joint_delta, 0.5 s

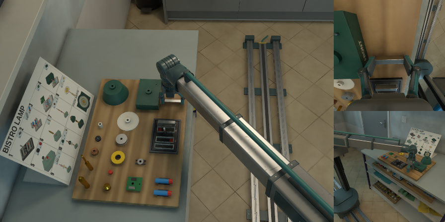R joints -40 83 191 224 0 -83 39, 713 560 43, 0 0 -100, 2 -100 0, 70. Torso joints 707. Base. Camera -57 397 1218, 52 13 -85, 12 -99 -8

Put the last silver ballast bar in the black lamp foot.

R499507499499500494501490 B500500500
